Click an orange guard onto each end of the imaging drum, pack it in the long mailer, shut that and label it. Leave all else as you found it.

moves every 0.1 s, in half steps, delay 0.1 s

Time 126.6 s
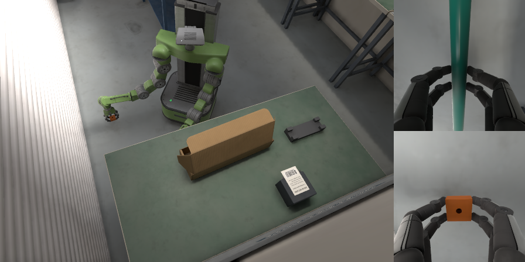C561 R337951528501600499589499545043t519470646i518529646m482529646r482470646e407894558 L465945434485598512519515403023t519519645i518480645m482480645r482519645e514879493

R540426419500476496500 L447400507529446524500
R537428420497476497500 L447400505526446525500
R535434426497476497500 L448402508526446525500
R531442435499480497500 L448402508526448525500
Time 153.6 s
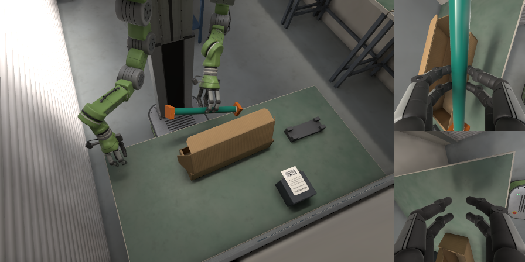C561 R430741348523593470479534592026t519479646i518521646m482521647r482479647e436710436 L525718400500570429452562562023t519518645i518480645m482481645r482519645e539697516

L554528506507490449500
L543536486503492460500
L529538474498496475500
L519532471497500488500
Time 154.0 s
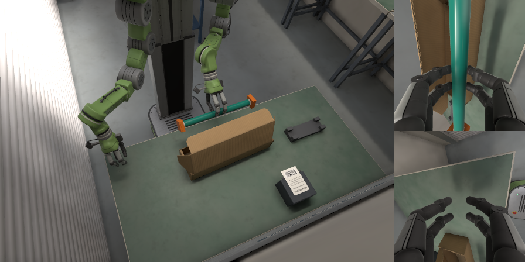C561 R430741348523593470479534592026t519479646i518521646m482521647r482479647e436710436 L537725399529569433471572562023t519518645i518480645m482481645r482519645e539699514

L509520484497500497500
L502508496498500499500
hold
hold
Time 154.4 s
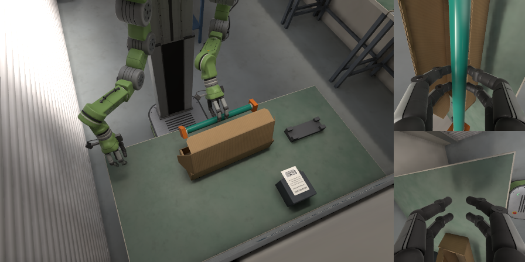C561 R430741348523593470479534592026t519479646i518521646m482521647r482479647e436710436 L538728396531567432473574561023t519518645i518480645m482481645r482519645e538702511

Re500498500 L508504492496500498500e499514493
Re500496500 L514508478493500497500e496524485
L518512464491500496500
L520514459489500495500
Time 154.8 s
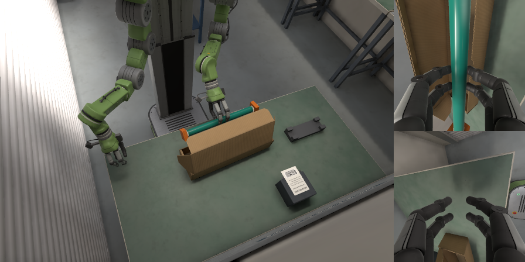C561 R430741348523593470479534592026t519479646i518521646m482521647r482479647e436710436 L540730392532564430474577559023t519518645i518480645m482481645r482519645e538704510

L521516457487502494500
L521516457489502495500
L520514459491500496500
L517512462491500496500
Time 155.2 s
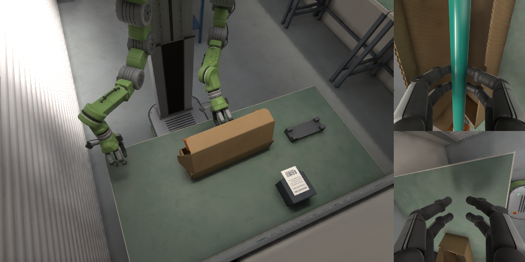C561 R430741348523593470479534592026t519479646i518521646m482521647r482479647e436710436 L545733382534557426477582553023t519518645i518480645m482481645r482519645e537708505

L518512464493500497500
L516512468495500498500
L514514473
L512516477499500502500
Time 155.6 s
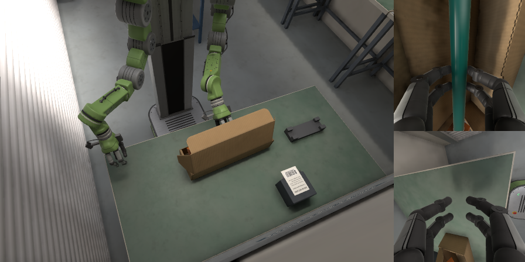C561 R430741348523593470479534592026t519479646i518521646m482521647r482479647e436710436 L549736374536553423479585549023t519518645i518480645m482481645r482519645e536710499

L511516481501500503500
L510518483504500502500
L508522486509500504500
L507522488513500506500
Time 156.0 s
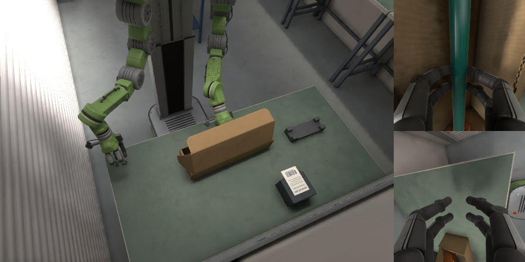C561 R430741348523593470479534592026t519479646i518521646m482521647r482479647e436710436 L551741369535556425478583551023t519518645i518480645m482481645r482519645e536710494

L506522492516502507500
L505524493520500509500
L504524495521500512500
L503524499521500512500
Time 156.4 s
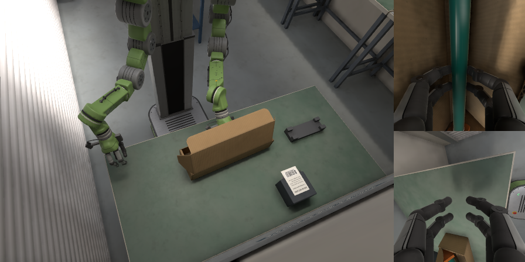C561 R430741348523593470479534592026t519479646i518521646m482521647r482479647e436710436 L552748366530569434473572563023t519518645i518480645m482481645r482519645e536707485

L503524499519500511500
L503524499516500509500
L502522501511500509500
L504518502508500508500
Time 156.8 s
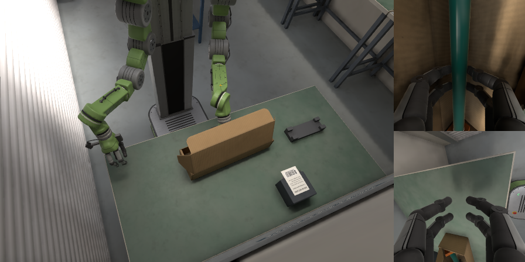C561 R430741348523593470479534592026t519479646i518521646m482521647r482479647e436710436 L552753366526578442468563571023t519518645i518480645m482481645r482519645e537705480

L504514502507500505500
L502512501505500502500
L500508500504500502500
L499504502
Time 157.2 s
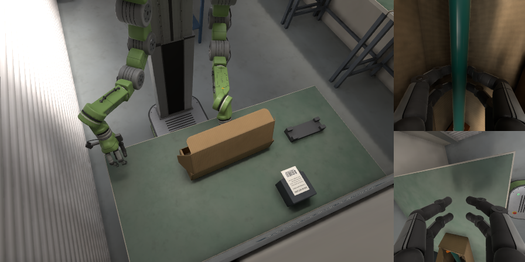C561 R430741348523593470479534592026t519479646i518521646m482521647r482479647e436710436 L552757366523581446466558574023t519518645i518480645m482481645r482519645e538705477

L501500503502502501500
hold
hold
hold
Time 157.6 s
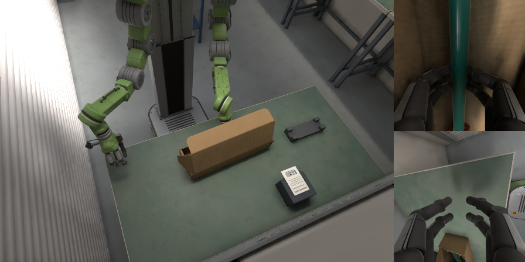C561 R430741348523593470479534592026t519479646i518521646m482521647r482479647e436710436 L552758365522582447466557575023t519518645i518480645m482481645r482519645e538705476

hold
L501500503t500472486i499541476m499541476r499460476
Lt500490497i500516495m500516495r500484495
Lt500501500i500500501m500500501r500500501
Lt500501500i500499500m500499500r500501500
Lt500501499i500499499m500499499r500501499
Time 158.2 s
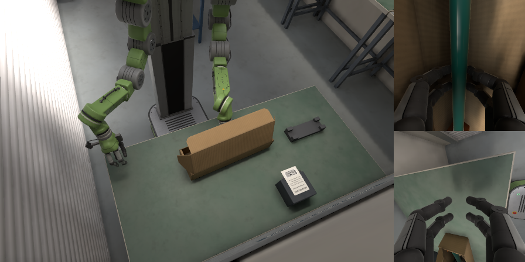C561 R430741348523593470479534592026t519479646i518521646m482521647r482479647e436710436 L552758365522582447466557575025t519520645i518479646m482479646r482520646e538705476

Lt500501499i500499499m500499499r500501499
Lt500505500i500494500m500494500r500505500
Lt500508501i500492500m500492500r500508501
Li500494500
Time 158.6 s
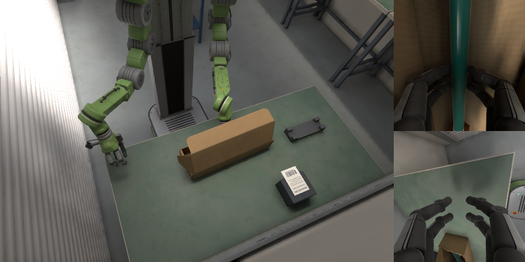C561 R430741348523593470479534592026t519479646i518521646m482521647r482479647e436710436 L552758365522582447466557575031t519523645i518476646m482477646r482523645e538705476

Li500497500m500496500
L500498504
L500492504496498498500t500501501
L499484506493498497500
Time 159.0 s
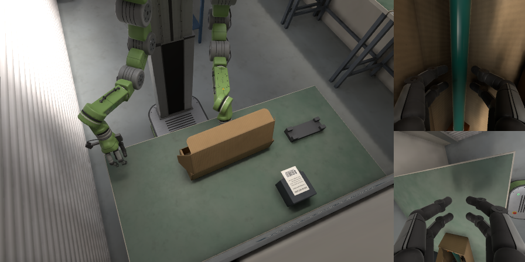C561 R430741348523593470479534592026t519479646i518521646m482521647r482479647e436710436 L552758366522582447466557575043t519529646i518471646m482470646r482530646e538705476

L499476508489500495500
L497470507486500492500
L499468508483500490500m500500501
L499466508481500489500
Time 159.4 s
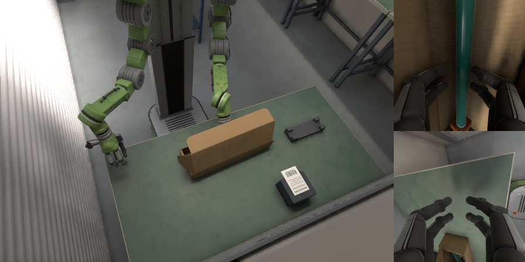C561 R430741348523593470479534592026t519479646i518521646m482521647r482479647e436710436 L552753366526577441468564570044t519530647i518471646m482470646r482530646e537706481

L498464510479500488500t499500500
L498464510477500488500
L497466512476500490500
L496466514478500490500
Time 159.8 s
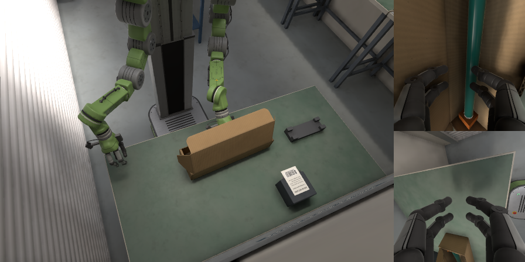C561 R430741348523593470479534592026t519479646i518521646m482521647r482479647e436710436 L552745367532564430474577559044t518530647i518471646m482470647r482530646e536708488

L495466517480500491500
L493468521482500492500
L491476526487500494500
L488482532
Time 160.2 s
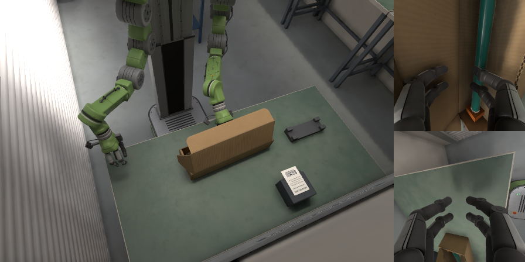C561 R430741348523593470479534592026t519479646i518521646m482521647r482479647e436710436 L550737371536550421481587546044t518530647i518471646m482470647r482530646e536711498

L486486537
L483486543502500501500
L481486548505500502500
L478482554511498505500i500499501
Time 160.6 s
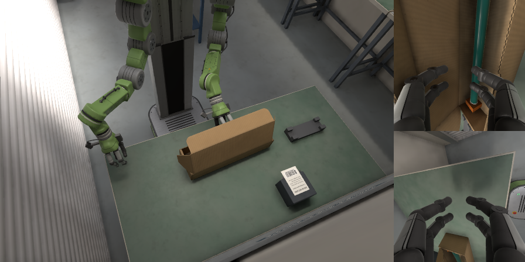C561 R430741348523593470479534592026t519479646i518521646m482521647r482479647e436710436 L547734378536549421481587546044t518530647i518471646m482470647r482530646e537711504

L477480558520498509500
L477478558526500511500
L478478556529500513500e501478503
L480478550527500512500e499488493
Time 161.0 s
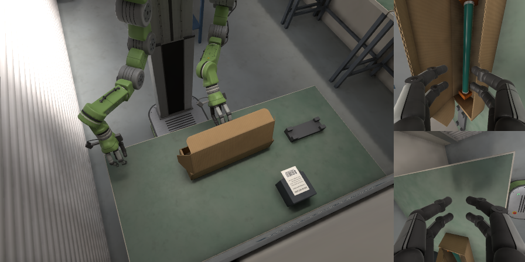C561 R430741348523593470479534592026t519479646i518521646m482521647r482479647e436710436 L541730391532563429475578558045t518530647i518470647m482470647r482530646e538705509

Re500498500 L487484529518500508500e498498490
L497494512
hold
hold
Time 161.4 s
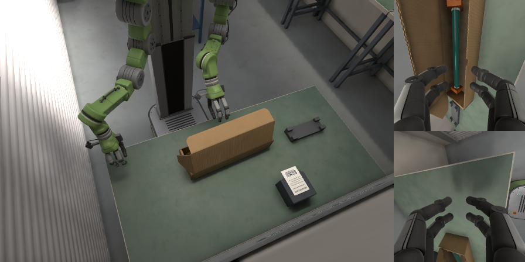C561 R430741348523593470479534592026t519479646i518521646m482521647r482479647e436710436 L538728397529572436471570566045t518530647i518470647m482470647r482530646e537705508

hold
hold
B497498505
B488493519
B476487537
